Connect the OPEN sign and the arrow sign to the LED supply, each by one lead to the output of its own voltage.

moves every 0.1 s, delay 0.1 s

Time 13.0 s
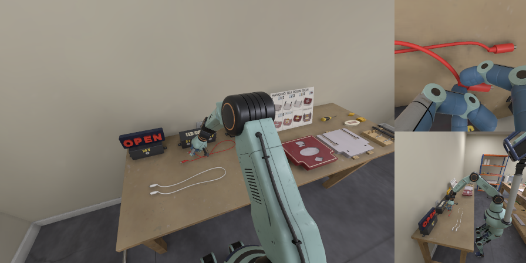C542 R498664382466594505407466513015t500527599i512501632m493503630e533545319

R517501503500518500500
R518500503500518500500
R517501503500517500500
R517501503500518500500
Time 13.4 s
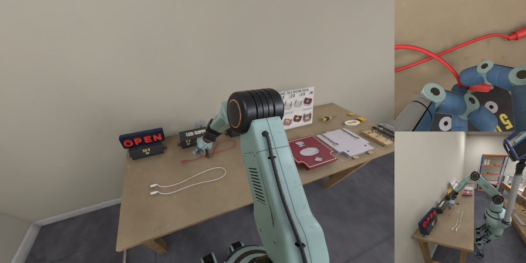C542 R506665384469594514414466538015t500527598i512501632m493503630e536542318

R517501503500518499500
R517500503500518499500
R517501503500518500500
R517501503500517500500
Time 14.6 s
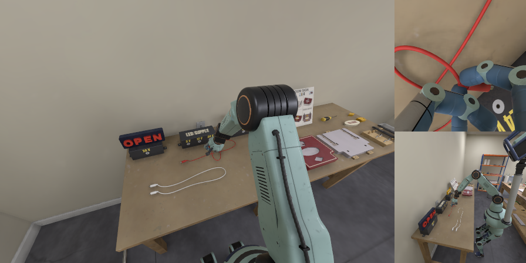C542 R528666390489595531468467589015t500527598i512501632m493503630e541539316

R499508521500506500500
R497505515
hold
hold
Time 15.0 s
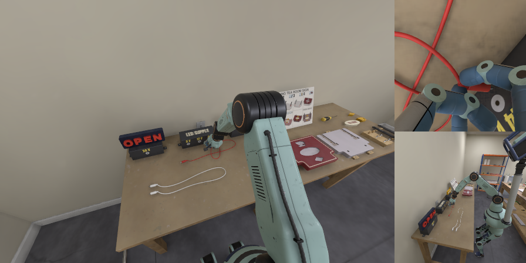C542 R528669398491595531475467591015t500527599i512501632m493503630e540545320

hold
hold
R503498503499502500500
R505495506499504500500
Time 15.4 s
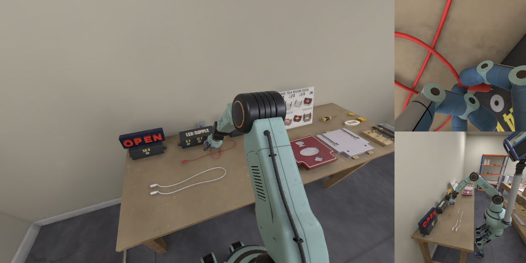C542 R528669398491595531475467591015t500527598i512501632m493503630e540545321

R506494508499505500500
R505494509499505500500
R502497508
R499499507
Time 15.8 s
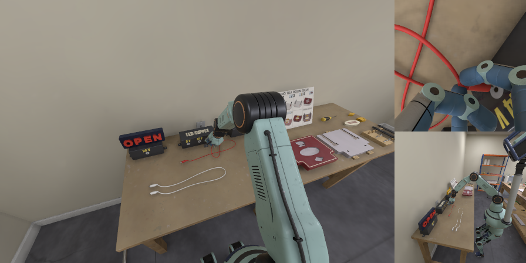C542 R530666402493595530481469593015t500527599i512501632m493503630e540546321

R498499507
R498499508
R497500508
R497500509
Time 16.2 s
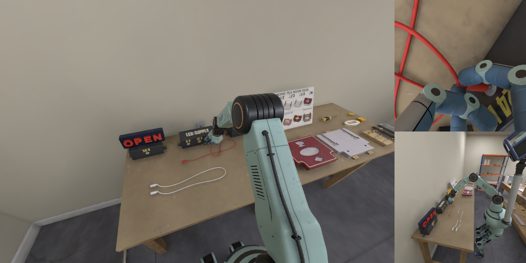C542 R529666405493595530481469593015t500527598i512499631m493501630e540547322

R496500511
R496500511m503503500
R497500509i499505502m503506501
R498500506t500501501i500505503m502507502
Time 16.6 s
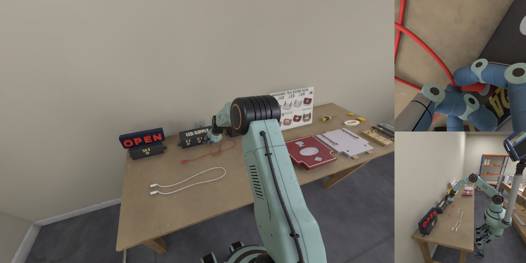C542 R528666407493595530481469593016t500527598i511495629m492496628e540549324

R500500501i500506503m502508502
R501500496t500501502
R502500493
R502500493t500499499
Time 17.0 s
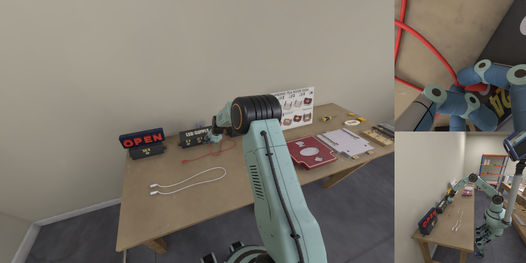C542 R529666406493595530481469593016t500528600i512500631m492502630e540549323

R502500495t500499499i498500499m503500498
Rm503499498
Rt500500498i497499498
Rm503500498
Rt500500499i504502500m493504504
Rt500500501i504502499m497502499
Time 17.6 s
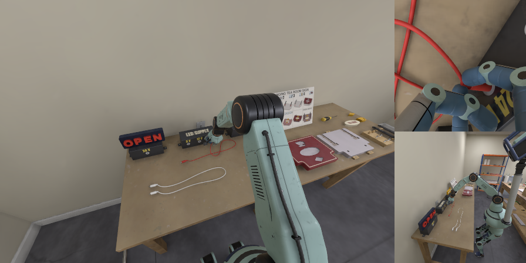C542 R529666404493595530481469593016t500527598i512504633m493504631e540547322

Rt500500502i506505504m493504505
Ri506506504m493504504
Ri506506504m493504504
Rt500500498i504504503m493504504
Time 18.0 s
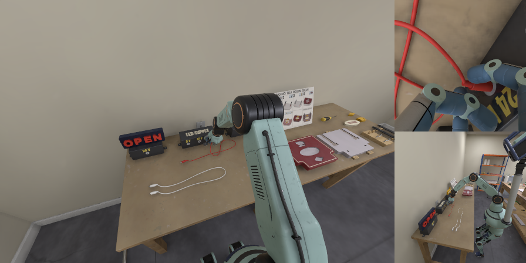C542 R529666404493595530481469593026t500527599i518509636m486508635e540547322

Rm495503503
Ri500501502
Ri500500502m497501502
Ri500500502m498501502
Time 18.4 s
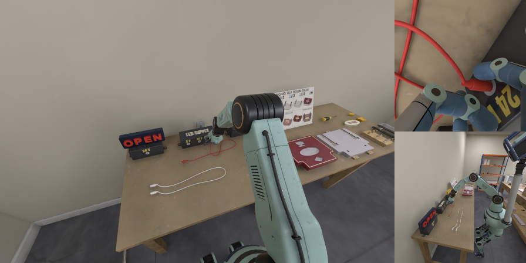C542 R529666404493595530481469593035t500527597i522512640m479512639e540547322

Rt500500501i501501502
Ri502501502m499501502
Rt500500502i502501502m498501502
R500499499t500490514i494497492m505497492
R502495494t500464530
R503490488t500460529i495497492
R503482478500496500500t500466519
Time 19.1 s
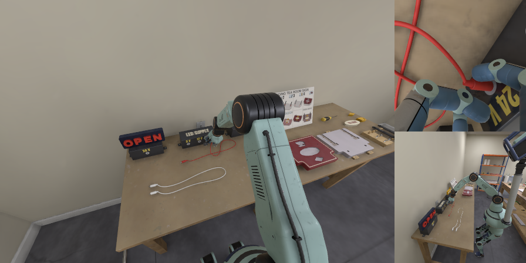C542 R530665403493595530481469593023t500516613i518511636m481511635e541546321

R501477471500491500500t500481508
R495484476500487500500
R488493485499483500500t500497501
R484499491499482500500
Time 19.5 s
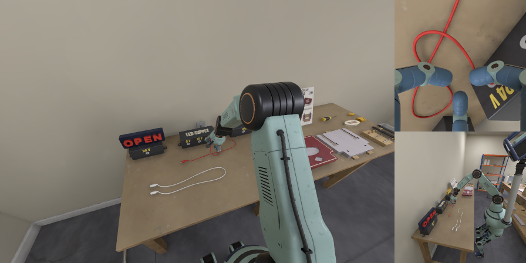C542 R529658393490595530470468590023t500481633i517510633m483510633e542536314

R483500493500481500500
R483500493500481501500
R483500493500481501500
R483501494500481501500
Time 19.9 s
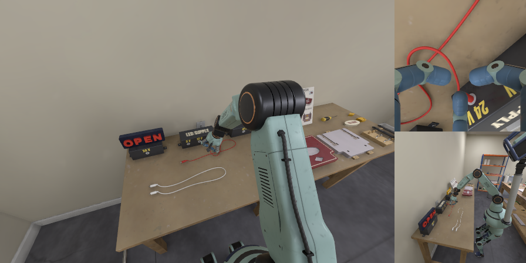C542 R522657389482595526446468578024t500480633i517510633m482510633e541536313

R483501494500481500500
R483500493500482500500
R483500493500482501500
R484500493500481501500
